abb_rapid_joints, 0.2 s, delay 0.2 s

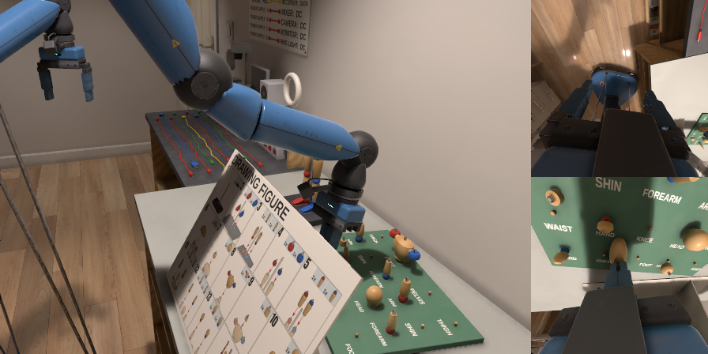R joints 77 25 46 -5 -85 -18, 156 -632 839, -14 22 -97, -85 -53 0, 5. L joints -25 23 93 0 -115 25, 512 13 1061, 0 0 -100, 0 -100 0, 94. Torso joints 840. Base. Camera -553 -503 1325, 91 0 -41, 1 -100 3
T_ROB_R: MoveAbsJ [77.2,25.1,46.3,-4.8,-85.4,-18.4], vmax, fine, tool0;
T_ROB_R: g_MoveTo 4.5;
T_ROB_L: MoveAbsJ [-25.1,22.6,92.5,0.0,-115.0,25.1], vmax, fine, tool0;
T_ROB_L: g_MoveTo 94.0;
Set_torso [840.2];
Set_base [0.0,0.0,0.0];

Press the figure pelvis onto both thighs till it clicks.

T_ROB_R: MoveAbsJ [76.9,22.8,54.9,-4.5,-91.9,-17.7], vmax, fine, tool0;
T_ROB_R: g_MoveTo 0.4;
T_ROB_L: MoveAbsJ [-25.0,22.5,92.6,0.0,-115.0,25.1], vmax, fine, tool0;
Set_base [0.0,0.1,0.0];
